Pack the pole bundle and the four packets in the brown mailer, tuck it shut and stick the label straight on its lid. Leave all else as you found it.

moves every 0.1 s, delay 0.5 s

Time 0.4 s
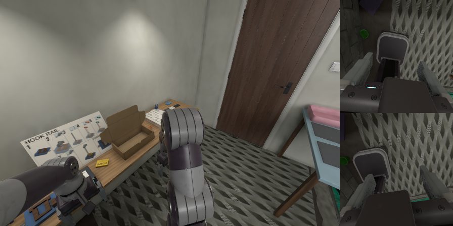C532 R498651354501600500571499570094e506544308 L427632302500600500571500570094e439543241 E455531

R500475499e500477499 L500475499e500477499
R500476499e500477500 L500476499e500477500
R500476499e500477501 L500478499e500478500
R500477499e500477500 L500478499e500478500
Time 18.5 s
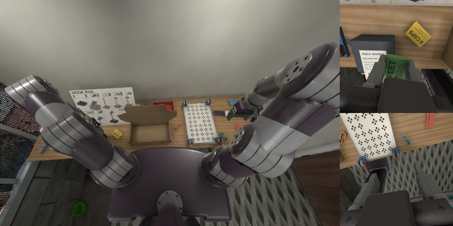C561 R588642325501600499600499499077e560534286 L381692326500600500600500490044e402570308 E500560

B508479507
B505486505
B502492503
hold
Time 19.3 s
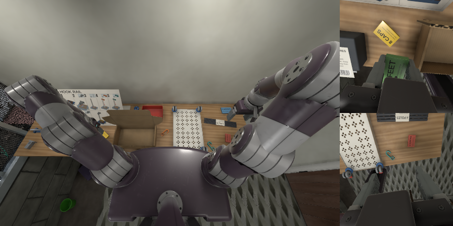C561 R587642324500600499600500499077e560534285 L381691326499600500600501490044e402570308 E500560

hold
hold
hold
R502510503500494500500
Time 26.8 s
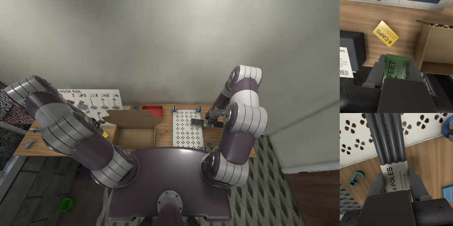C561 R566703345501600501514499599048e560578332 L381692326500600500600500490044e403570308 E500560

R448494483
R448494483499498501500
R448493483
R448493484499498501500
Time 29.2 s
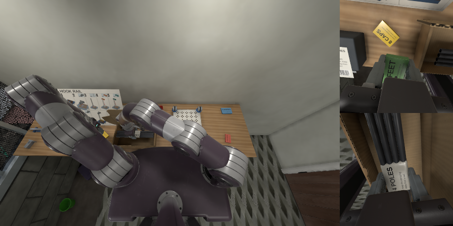C561 R440701328501600500502500600048e480592303 L382692326500600500600500490044e404569308 E500560

R501531507500499500500
R501537503
R501534500
R501527499501500501500
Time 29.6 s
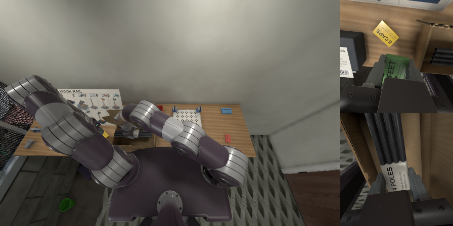C561 R438701328500600500502500600048e480593303 L382692326500600500600500490044e404569308 E500560

R501521499
R501517499501500501515
R501509499
hold
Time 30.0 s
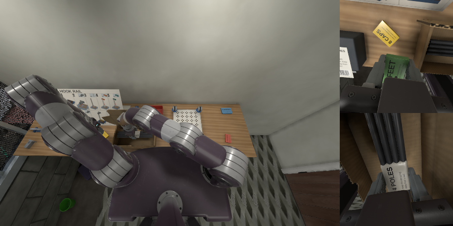C561 R438713330501600499501501600048e479606305 L382692326500600500600500490044e404569308 E500560

R501499499500500500500
hold
hold
hold
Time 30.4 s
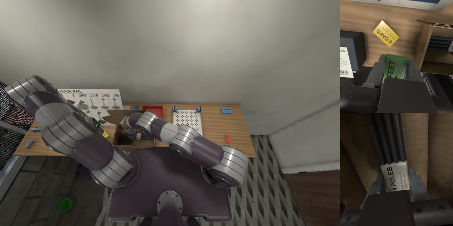C561 R438723331500600500501500600061e479616305 L382692326500600500600500490044e404569308 E500560

hold
hold
R502499500
hold
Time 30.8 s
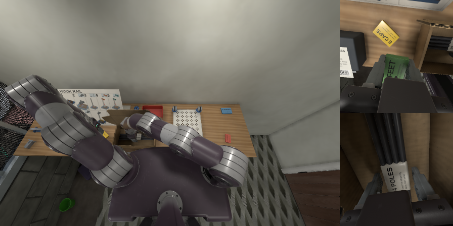C561 R438724331500600500501500600063e479617305 L382692326500600500600500490044e404569308 E500560

R502499499
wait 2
R501485499
R501471499
R501456499
R505451498500500499505
R518453494498501497500
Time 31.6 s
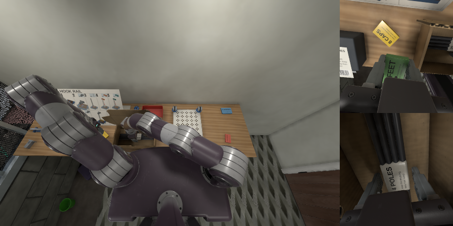C561 R438724331500600500501500600063e479617305 L382692326500600500600500490044e404569308 E500560

R534462490497502495500
R546473487496502493500
R552481485495503492500
R555485485495504493500
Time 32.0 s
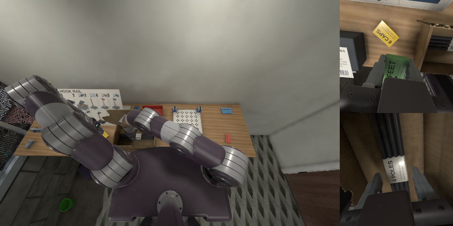C561 R438711331500600500501500600063e480600305 L382692326500600500600500490044e404569308 E500560

R557487486495505493500
R557491489495507493500
R557495492495508493500
R558498494495509494500
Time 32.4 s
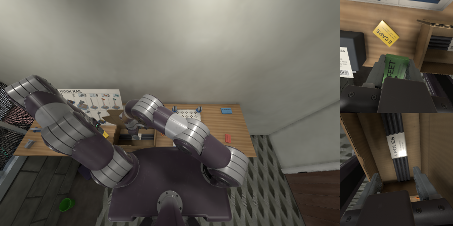C561 R450698327505600497503503600068e483586305 L382692326500600500600500490044e404569308 E500560

R558501496496511494500
R557504498496513494500
R557506499496515495500
R557507500496517496500
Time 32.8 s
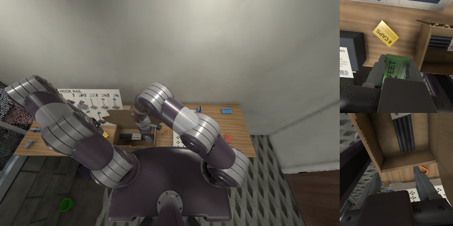C561 R475693321514598489512510599068e493574309 L382692326500600500600500490044e403570308 E500560

R555507500496518497500
R555507500497519497500
R555507500497521498500
R554507500498523498500
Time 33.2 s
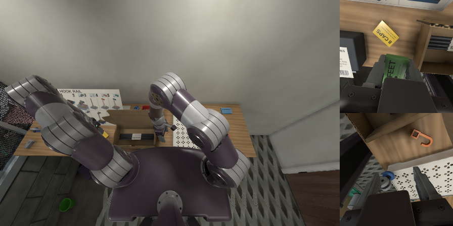C561 R498694320518596479529515594068e504573317 L382692326500600500600500490044e403570308 E500560

R554507500499524499500
R554507501501525499500e558506518 Le501500500
R554508502502525499500
R553508502503525499500
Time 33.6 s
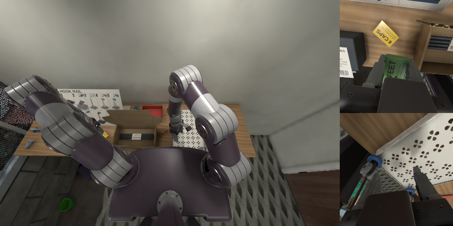C561 R518697320515594471551518584068e516574325 L382692326500600500600500490044e403570308 E500560

R554508503504525499500
R554508504506525498500
R554508504507524497500
R555508504507522496500
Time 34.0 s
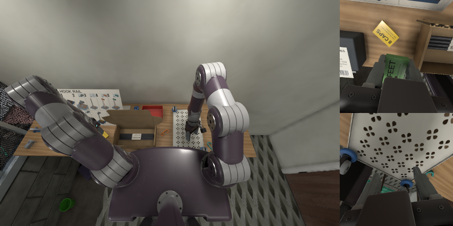C561 R541700321504594465576520561068e539577334 L382692326500600500600500490044e403570308 E500560

R555508505508520496500
R556508505509519495500
R557508505509518493500
R556507505508516492500
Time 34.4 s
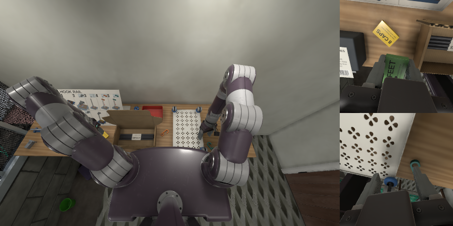C561 R562704322492595471594517531068e565580333 L381692326500600500600500490044e403570308 E500560

R555507505508514492500
R546506504507511493500
R534504502505508495500
R519501501503504497500
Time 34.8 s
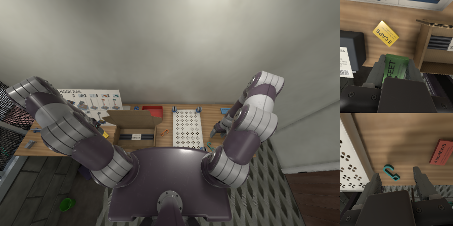C561 R585708324489598485599511503068e586582325 L381692326500600500600500490044e403570308 E500560

hold
R501500499
hold
R500501499
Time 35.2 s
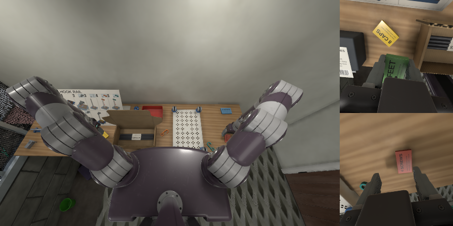C561 R608711326498600498598502482068e599586316 L381692326500600500600500490044e402570308 E500560

R498509497
R496518496501500499500
R496523497
R498524498
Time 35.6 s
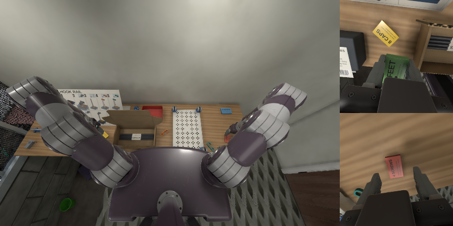C561 R612711326500600500598500480068e600586315 L381692326500600500600500490044e403570308 E500560

R499521498
R500518499
R500510499
R500503499
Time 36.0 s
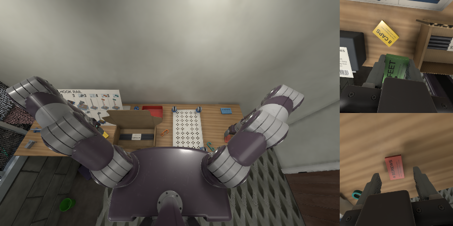C561 R610717325500600500598500480068e600592317 L381692326500600500600500490044e402570308 E500560

hold
R500499499500500500460
R499499499500500500460
R499499499500500500460
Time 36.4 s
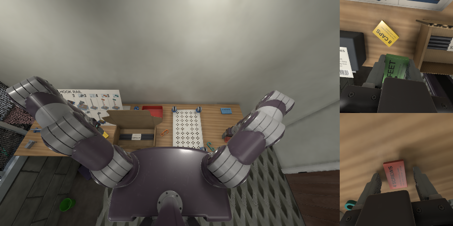C561 R610726325500600500598500480068e601600317 L381692326500600500600500490044e402570308 E500560

R500499499500500500460
hold
hold
hold
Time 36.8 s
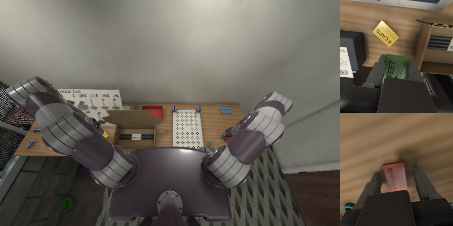C561 R610726325501600501598500480068e601600317 L381692326500600500600500490044e402570308 E500560

hold
R500500500
R499500500
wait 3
R500486499 L506500498500506500500
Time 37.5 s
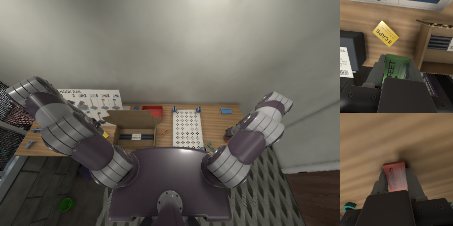C561 R610726325500600500598500480039e601600317 L381692326500600500600500490044e402570308 E500560

R499470499 L512501497500513500500
R492459499 L519503496500520500500
R483457498 L524504496500525500500
R469469499499499500500 L526504496500527500500
R457486500499498501500e466486505 L526504496500526499500e506499505
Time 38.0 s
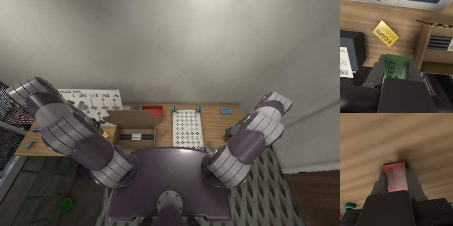C561 R610725325500600500598500480039e601598317 L381692326500600500599500490044e403570308 E500560

R449496500500498500500 L526504497500527499500
R444497498500498500500 L528505497500528499500
R444495499500498501500 L528505499500529500500
R444496499500498501500 L529505500500530500500
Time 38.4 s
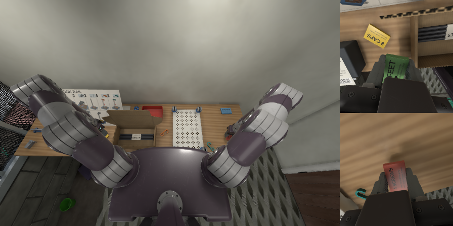C561 R605709325501600501598499480039e595582318 L390694325499600500591501459044e407570311 E500560

R444497499500498501500 L529505503500530500500
R443497498500497501500 L528506505500529499500
R443496499 L527506507500528499500
R443496499500498502500 L525506508501528500500
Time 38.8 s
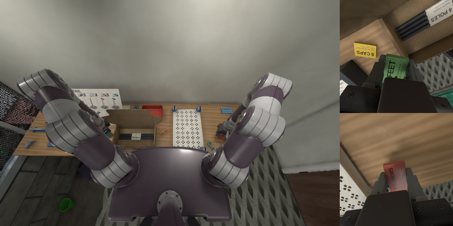C561 R586706326501600501598499482039e582579321 L400694324500600500572500430044e410568313 E500560

R443497499500498502500 L521505507501523500500
R444497499500498502500 L516503505501517500500
R444497499500498501500 L509502502500509499500
R443496499500497501500 L504501500
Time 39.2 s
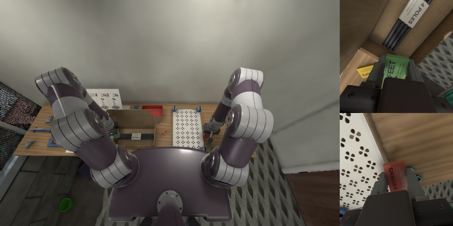C561 R559704326502600500599498486039e555577328 L413697326500600499530499405044e420570319 E500560

R443496500 L501500499500500500500
R443496500500498502500
R444496500500498502500
R443496501500498501500
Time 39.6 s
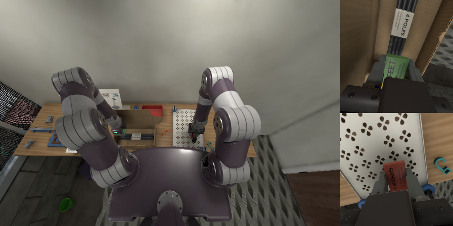C561 R535703326501600500599499489039e531576326 L421699330500600500500500400044e426572321 E500560

R442496502500498500500
R441496502500497500500
R442496501
R443497500500498501500
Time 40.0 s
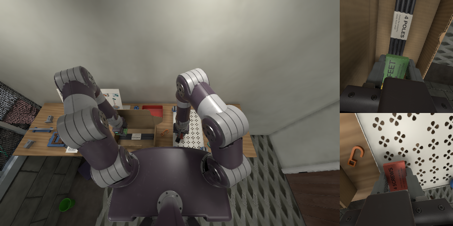C561 R512702326501600500600499492039e512575319 L422699330500600500499500400044e426572321 E500560

R443498501500498501500
R443499502500498501500
R451499502500498502500
R462499501500498502500
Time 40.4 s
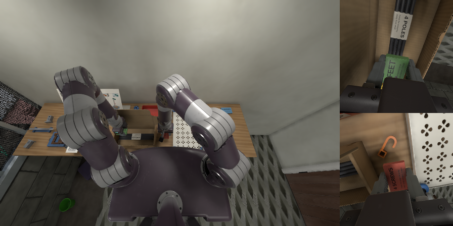C561 R488701327501600500600499495039e498576312 L422699330500600500499500400044e426572321 E500560

R477500500
hold
R499499499
R501499499500500500500
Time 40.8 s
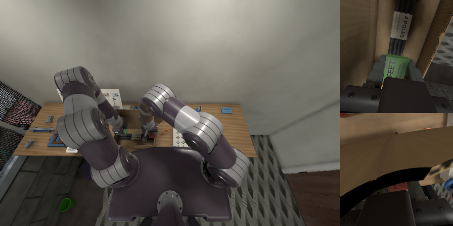C561 R467700328502600500600498497039e490581308 L422699330500600500499500400044e426572321 E500560

hold
hold
hold
hold
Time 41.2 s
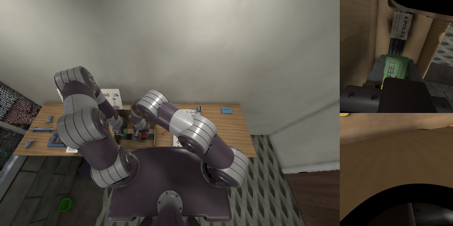C561 R457700329500600500600500499039e487584306 L422699330500600500499500400044e427572321 E500560

hold
hold
R502498500 L502499499
hold
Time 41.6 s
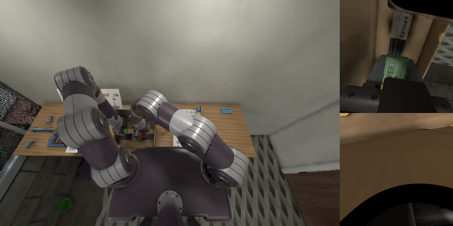C561 R457700329501600500600499499039e487584306 L422699330500600500499500400044e427572321 E500560

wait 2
R502508500 L501509498
R504518501 L501519498500501500500
R503527501500500501500 L501528498
R502531500 L500533499
R502527499 L500529500
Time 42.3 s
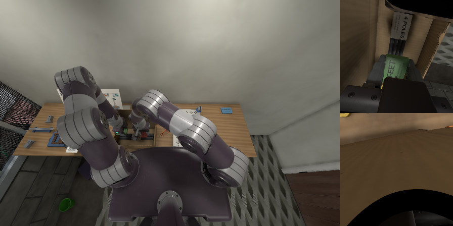C561 R457700329501600500600499499039e487584307 L422699330500600500499500400044e427572321 E500560

R501521499 L501523500
R501517499 L501517500
R501514499500500500515 L501514499501500500515
R501508499 L501508499
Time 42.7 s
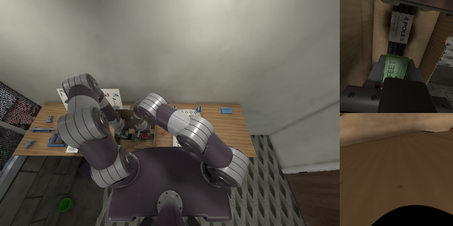C561 R458709330500600500600500499039e486590308 L422709329500600499498499400044e426580322 E500560

hold
hold
hold
hold
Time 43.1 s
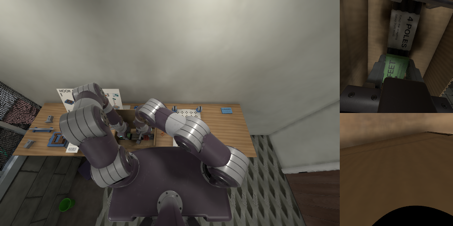C561 R458718330500600500600500499039e485599309 L422719330500600500498500400044e426591322 E500560

hold
hold
hold
hold
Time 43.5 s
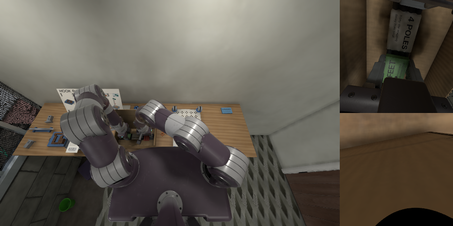C561 R458720330500600500600500499054e485602309 L422720329501600500499500400045e426593322 E500560

R501485499 L501485499
R502470499500500500529 L501470499500500501519
R504457499 L499456498500498501500
R509453498 L496452495500495500500
R526465498 L484463492500485500500
R544482497 L473480488499474500500
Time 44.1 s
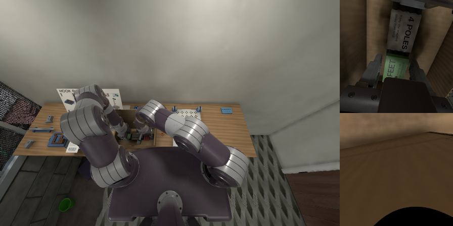C561 R458718330500600500600500499054e485600309 L422718329501600500499500400059e426591322 E500560

R554494496 L466490487499468499500
R557497496 L464492488500466500500
R558499498 L463493490500466500500
R559499499 L463491493500466500500
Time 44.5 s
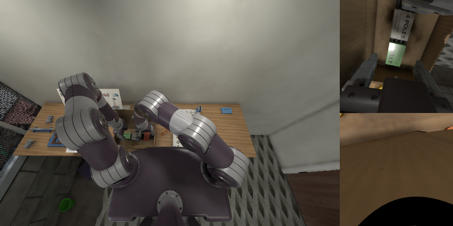C561 R462701330500600500600500499083e489583308 L419701329500600501508501400078e424574320 E500560

R558501501 L463490496500467500500
R555503504 L463491497500467500500
R545504505 L462492498499467500500
R534503503 L462491500500467500500
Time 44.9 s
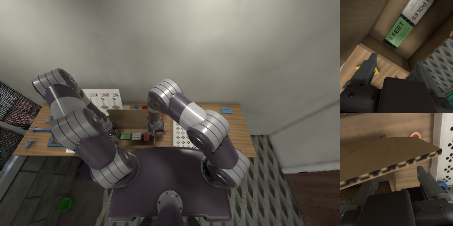C561 R482699328499600499600501499083e497577311 L406698324500600501548501412078e414571317 E500560

R520502501 L463491500500468501500
L466491500500470501500e484500495
L472492500500475501500e488500497
L481495500500482500500e491503497
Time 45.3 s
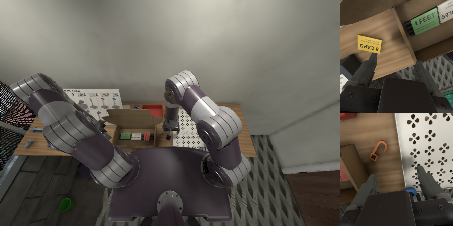C561 R506700330500600499600500499083e512575320 L388694323501600500587500450078e403570309 E500560

L491497500500491500500e496502498
Le499501501
hold
hold
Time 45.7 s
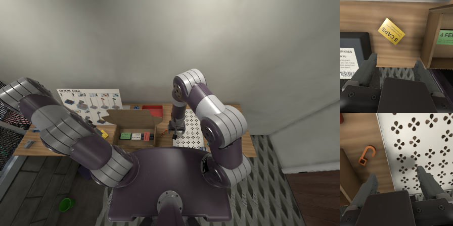C561 R511701330500600499600500499083e516575321 L374691323500600501600500491078e398570306 E500560

R501499499501500500500
hold
B500496500
B500483499
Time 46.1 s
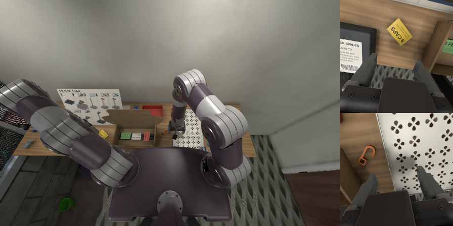C561 R512701330500600499600500499083e516575321 L371691323500600500600500499078e397570305 E500560

B499468499
B499456498
B499453498
B499458498
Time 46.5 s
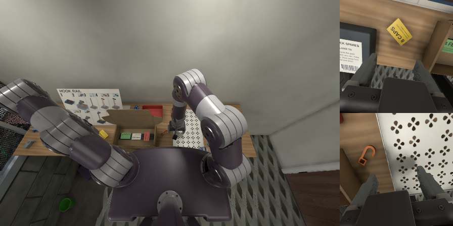C561 R512701330500600500600500499083e516575321 L371691323500600500600500499078e397570305 E500560

L497501499 B500472499
hold
hold
hold
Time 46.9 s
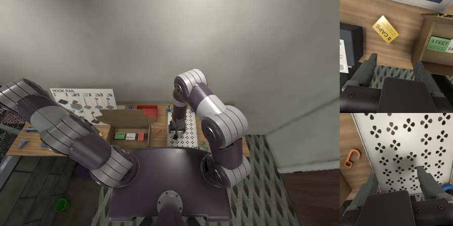C561 R513701330500600500600500499083e515575321 L373691323500600500600500499078e396570305 E500560

hold
L505496499500500501500
hold
hold
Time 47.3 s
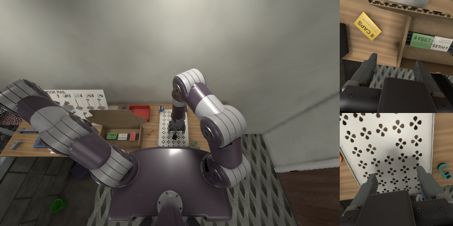C561 R511701330500600500600500499083e514575321 L370691323500600500600500499078e395571305 E500560

hold
hold
hold
R512501506499496500500 L496503499500494500500
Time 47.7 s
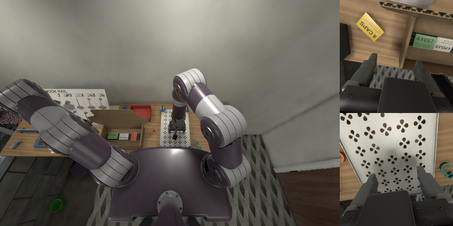C561 R512701330500600500600500499083e516575321 L371691323500600500600500499078e397570305 E500560

R523502514498491500500 L489508499500486500500
R533503521497486500500 L480515500500478500500
R539504525497483500500 L474519502500472501500
R542504528498481499500 L472522504500469501500
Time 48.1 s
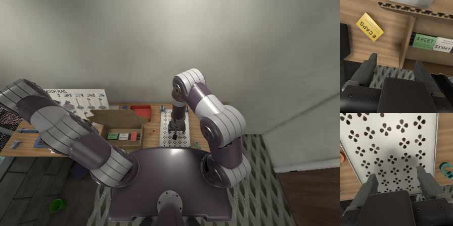C561 R512701330500600500600500499083e516575321 L371691323500600500600500499078e397570305 E500560

R544504529498480499500 L473522507500469501500
R544504529498478499500 L476522510500469501500
R544504529499477499500 L478520513500471501500
R544504530500476499500 L484516512500477501500
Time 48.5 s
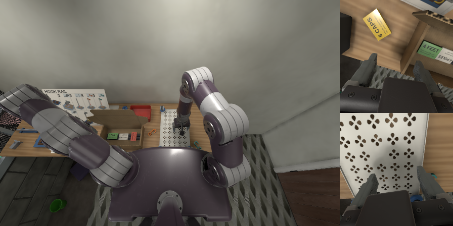C561 R524703338500600496598500517083e527577327 L363697324500600500596500528078e392578305 E500560

R545504531500475498500 L489510510501483501500
R545504531500474497500 L495505505501491501500
R545504530500474497500
R545504530500473496500
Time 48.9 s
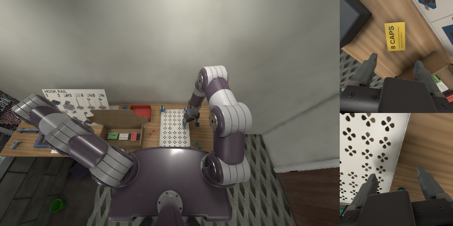C561 R540704349502600494590501543083e538580332 L354706327501600499578500563078e388589306 E500560

R545504531500472495500
R545504531499472494500
R545504531499472494500
R544504530499472493500
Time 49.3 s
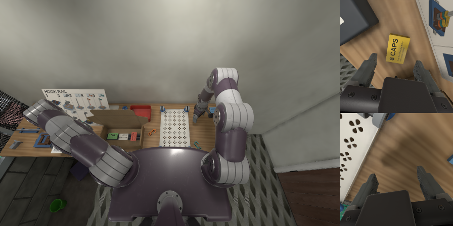C561 R561706363507600494565500576083e553586337 L349710331500600500563500578078e386597307 E500560

R543504528499473492500
R535503523499479493500
R525502517499485495500
R513500509500492497500
